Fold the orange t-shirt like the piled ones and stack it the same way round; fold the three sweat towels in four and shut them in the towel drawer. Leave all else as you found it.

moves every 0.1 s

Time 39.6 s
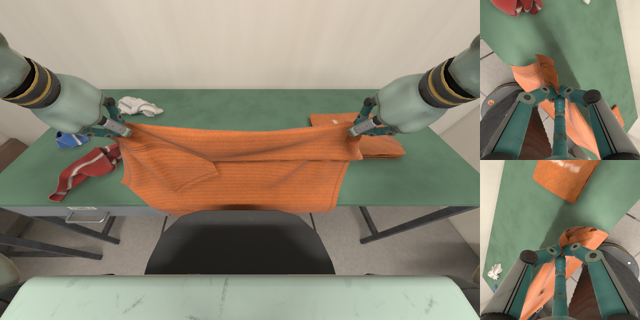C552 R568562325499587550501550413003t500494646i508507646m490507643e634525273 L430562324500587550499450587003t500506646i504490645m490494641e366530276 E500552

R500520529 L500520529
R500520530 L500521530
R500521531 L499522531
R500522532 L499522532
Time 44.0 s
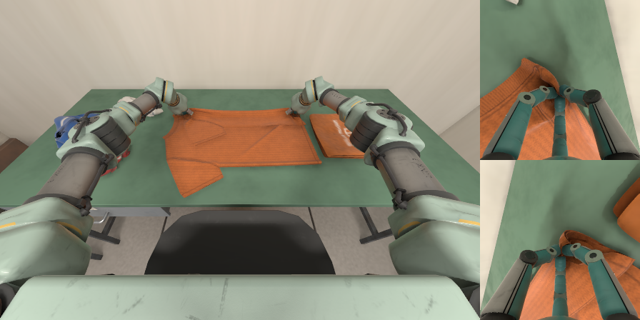C552 R567623427499579561500561421003t500494646i508507646m490507642e582565322 L429623426500579562499438579003t500506646i504490645m490494641e415569320 E500552

hold
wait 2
R500498496 L501498497
hold
R500497496
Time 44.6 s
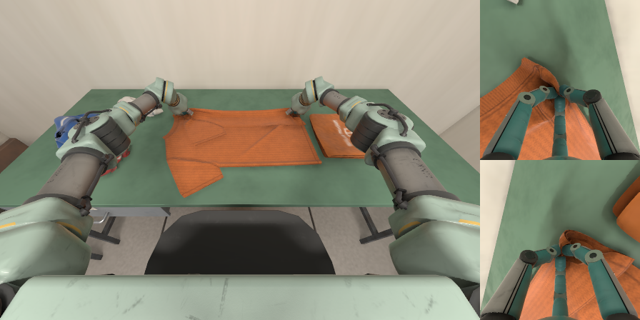C552 R567623427499579561500561421003t500494646i508507646m490507642e582565322 L429624426500579562499438579003t500506646i504490645m490494641e415569320 E500552

L500498497
hold
R499498497
hold
R500501498 L500500499
R502505501499500499500 L499503501499500500500
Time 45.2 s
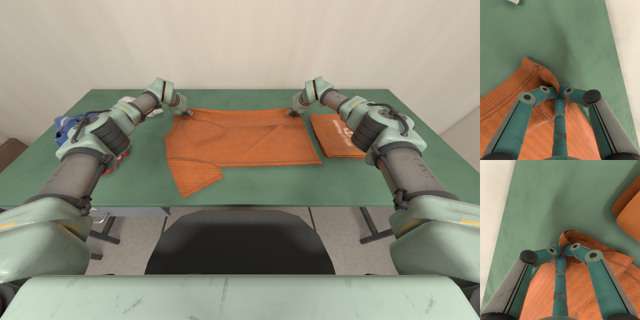C552 R567623427499579562500562421003t500494646i508507646m490507642e583565321 L429624426500579562499438579003t500506646i504490645m490494641e415569320 E500552

R502507502498500499500 L499506503497500500500
R502507503 L499506503
R502505501498500500500t500528479i468479469m525485479 L498504502497500501500t500473480i471524470m522513483
Rt500508492i486489487m509494493 Lt500493492i490514488m507504495
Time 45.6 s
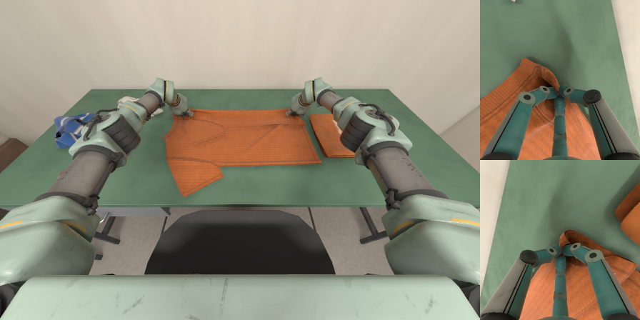C552 R568626428499580560501560420003t500494646i508507646m490507643e576567323 L429626427500581559499441581003t500506646i504490645m490494641e422569322 E500552

R501500497t500482499i511504498m489505502 Lt500517500i515499500m489494504
Rt500475500i520509501m482510504 Lt500526501i524493501m482489506
Rt500473502i523512503m480512505 Lt500526502i527490503m480487506
R499498496t500486501i514508502m489507503 Lt500514501i516493502m489493503
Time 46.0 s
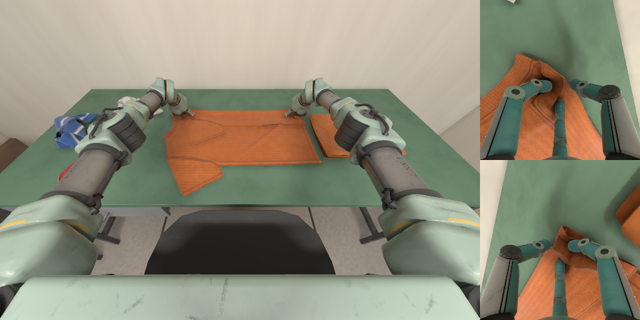C552 R569627429499581559501559419041t500470646i524514646m475514646e574567324 L428626428499581558500442581043t500531647i524486646m475485646e424568323 E500552

Rt500496501i505503501m496502501 Lt500503500i505497500
Rt500501500 Lm500500499
Lt500498500i499500500m501500500
R500498496m499501500
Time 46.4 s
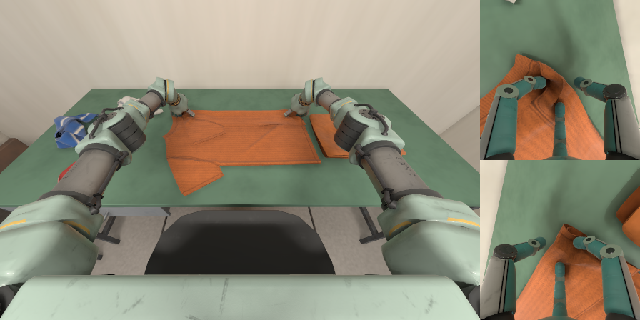C552 R568627429499581559501559419050t500466647i528516647m472516647e573567324 L428626428499581558500442581051t500533647i529483646m472484646e425568323 E500552

L500498497
Ri501501500
R500498496
Lm499500500
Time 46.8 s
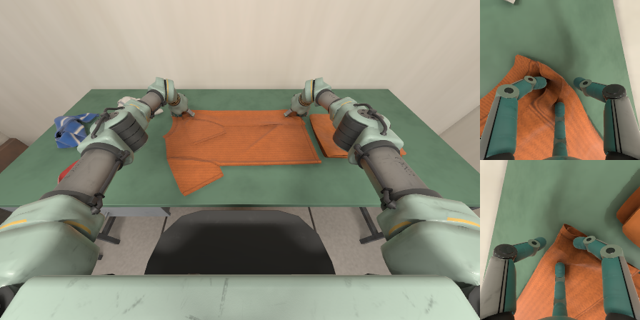C552 R569627429499581559501559419050t500467647i528516647m471516646e573567324 L428626428499581558500442581050t500533647i529483646m472483647e426568323 E500552

R500498497 L500498496
hold
L500498496
hold
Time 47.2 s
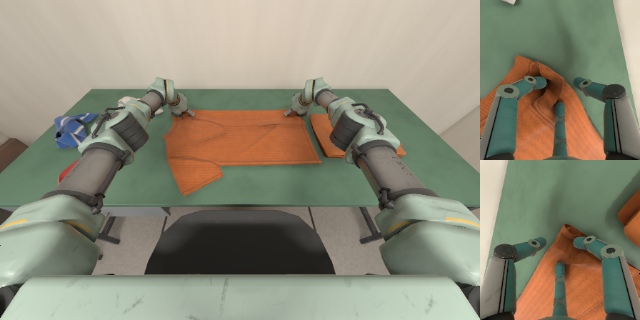C552 R569627430499581559501559419050t500467647i529517647m471517646e571567324 L428627428499581558500442581051t500533647i529483646m471484647e426568323 E500552

L500498496
hold
L500498496
Lm501500500
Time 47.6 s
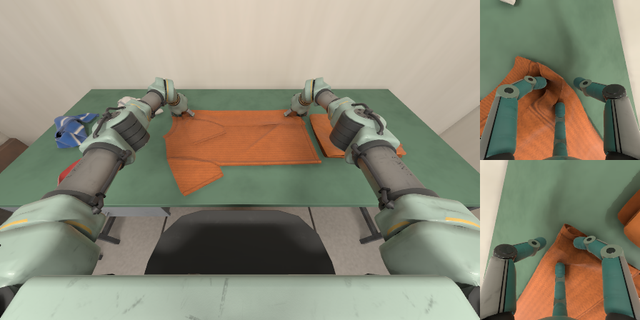C552 R569627430499581559501559419050t500467647i529517647m471517646e571567324 L428627429499581558500442581051t500533647i529483646m471484647e427568323 E500552

R501496495499500499500 L500496495
R501493495498500499500 L499493495498500500500
R500487493497500500500 L499487493497500500500
R499480491496500500500 L500480492496500500500
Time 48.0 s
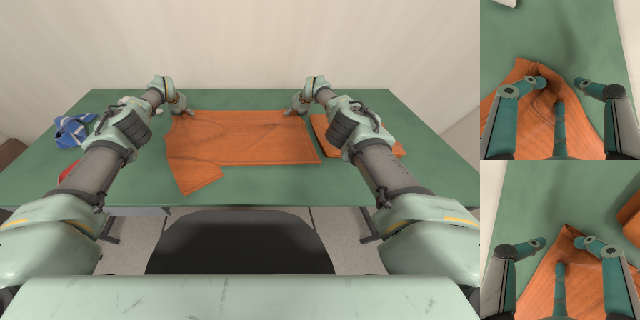C552 R569625429499582557501557418051t500467647i529517647m471517647e568565325 L428625428499582557500443582050t500533647i529483646m472484647e429567324 E500552

R501473489496500500500 L499473490496500500500
R501467488496500500500 L499467489496500500500
R500464487496500500500 L498464487495500500500
R500461487495500500500 L499461487495500500500
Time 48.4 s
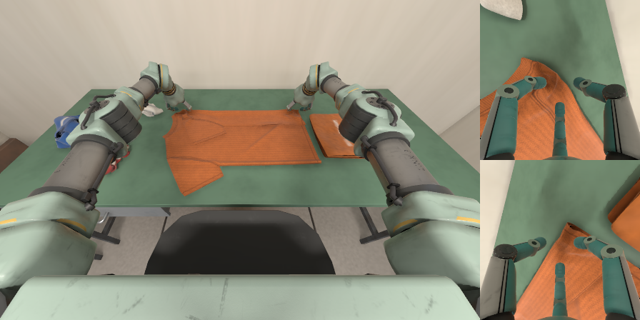C552 R569615427500585553501553415051t500467647i529517647m471517647e573560325 L427615426499585552500448585050t500533647i529483646m472484647e425561324 E500552

R500467489 L499467489496500500500
R500478491497500500500 L500478492m499500500
hold
hold
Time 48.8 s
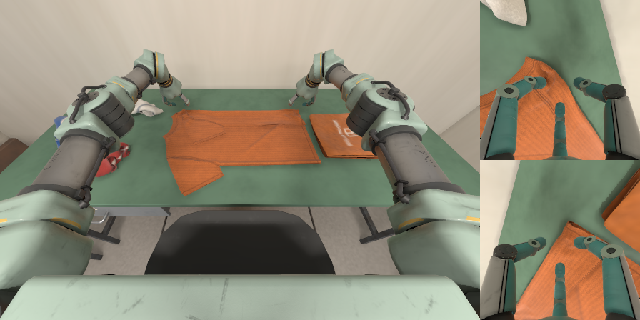C552 R569609425500586550501550414051t500467647i529517647m471517647e575554325 L427609425499587550500450587050t500533647i529483646m471484647e423556324 E500552

hold
hold
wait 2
R500498495 L501498494
L501498494
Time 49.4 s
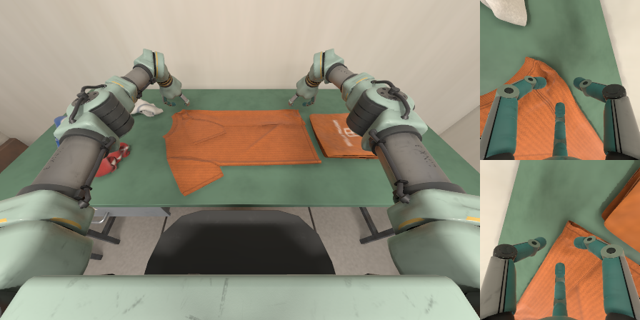C552 R569609425500587550501550413051t500467647i529517647m471517647e576554325 L427608425499587550500450587051t500533647i529483646m471484647e422556324 E500552

hold
R499498495
hold
hold
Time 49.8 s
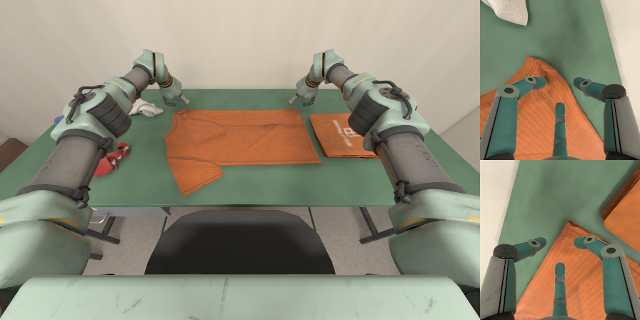C552 R569608425500587550501550414051t500467647i529517647m471517647e576554324 L427608424499587550500450587051t500533647i529483646m471484647e421556323 E500552

hold
R502494485498500500500 L497493483498500500500
R503489474496500500500 L494489469495500500500
R506485463494500500500 L490484457493500500500
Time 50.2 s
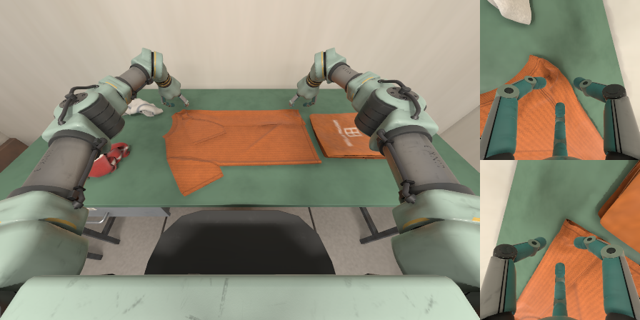C552 R570607422500587549501549413051t500467647i529517647m471517647e582553322 L426607420499588548500452588051t500533647i529483646m471484647e415556321 E500552

R506483455492500500500 L489483449492500499500
R507483452491500500500 L489483445491500499500
R507485452490500500500 L489484443490500500500
R507486453489500500500 L490485443489500500500
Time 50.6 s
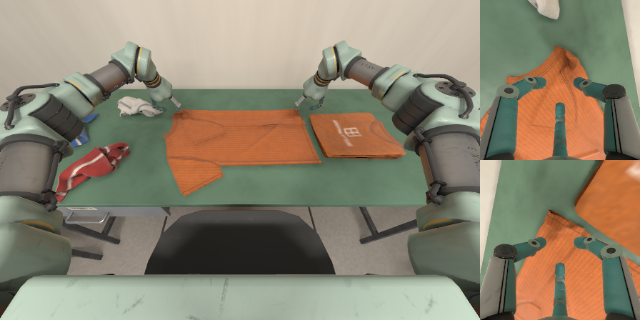C552 R572602408500591541501541409051t500467647i529517647m471517647e596547317 L423602404499591541500459591051t500533647i529483646m471484647e398551314 E500552

R506487454489500500500 L491487444489500500500
R506489455489500500500 L493489445489500499500
R505491456489500500500 L495492446489500499500
R505494457490500500500 L497494448489500500500
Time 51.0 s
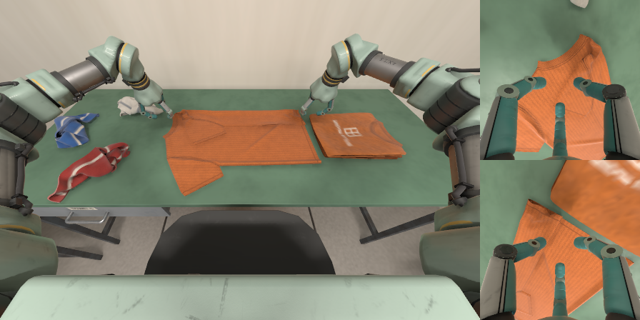C552 R574599393500595530501530405051t500467647i529517647m471517647e605542312 L420599386500595530499470595051t500533647i529483646m471484647e387547306 E500552

R504496458491500500500 L499496449490500500500
R504499459492500500500 L500497450491500500500
R504499460492500500500 L501498450492500500500
R504500461492500500500 L501499451492500500500
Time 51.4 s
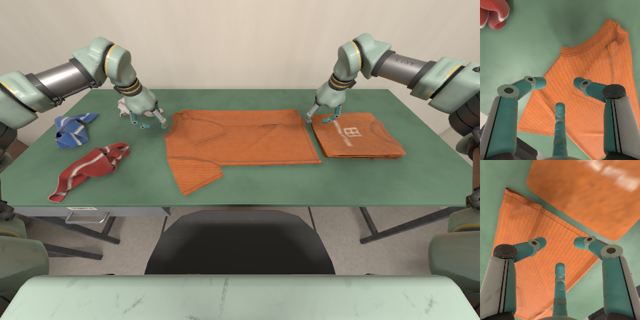C552 R575599380500598521501521402051t500467647i529517647m471517647e611540307 L420598370499598520499480598051t500533647i529483646m471484647e380545300 E500552

R504499462492500500500 L501499452492500500500
R504500463492500500500 L501500453492500500500
R503501464492500500500 L502501453493500500500
R502502464492500500500 L503501454493500500500
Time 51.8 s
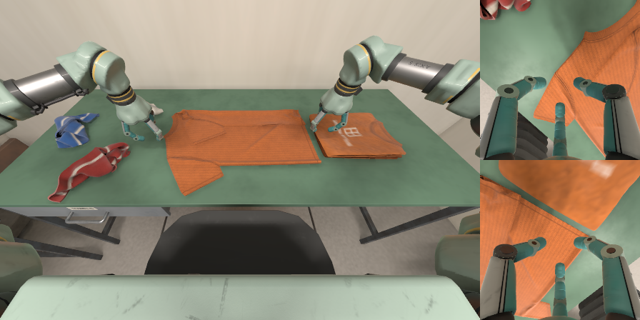C552 R576599368500599513501513401051t500467647i529517647m471517647e616539302 L420599355499599512499488599051t500533647i529483646m471484647e375545294 E500552

R502502465493500500500 L504502455492500500500
R502503466493500500500 L504503456492500500500
R502504468493500500500 L505504457492500500500
R502504472493500500500 L505504462493500500500
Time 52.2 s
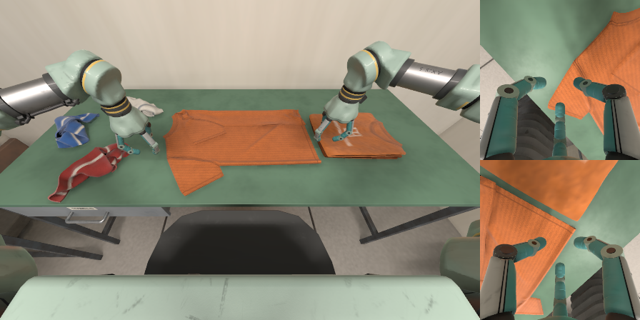C552 R577601357501600505501505400051t500467647i529517647m471517647e620539298 L422600340499600504499496600051t500533647i529483646m471484647e371545289 E500552

R501502481 L504502475
hold
hold
L500499498
